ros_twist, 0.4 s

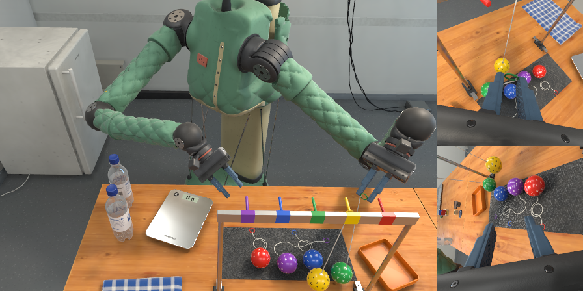R 557 451 201, -5 82 -57, 67 -40 -63, 42. L 445 782 325, 73 -10 -68, -12 -99 1, 19. Camera 1118 856 962, -59 -48 -65, -64 76 1

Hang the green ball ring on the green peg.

right_twist: {linear: {x: 0.025, y: -0.117, z: 0.015}, angular: {x: -0.24, y: -0.66, z: 0.07}}
right_gripper: {position: 0.045}
left_twist: {linear: {x: 0.036, y: -0.069, z: 0.124}, angular: {x: -0.01, y: 0.05, z: 0.41}}
left_gripper: {position: 0.015}
